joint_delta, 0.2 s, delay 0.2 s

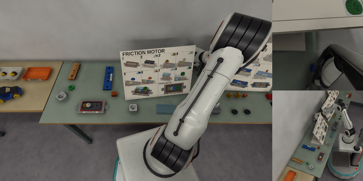R joints 50 36 103 -85 -38 24, 585 -445 805, 29 -46 -84, 85 53 1, 13, tips 24 42 155, 24 92 156, 9 62 105, -14 57 94, -30 55 84. Torso joints 469. Camera 9 135 1523, 53 -15 -83, -28 -96 0

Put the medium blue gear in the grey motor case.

R503519498526500465494t500504499i500495500m500500500r500500500l500500499
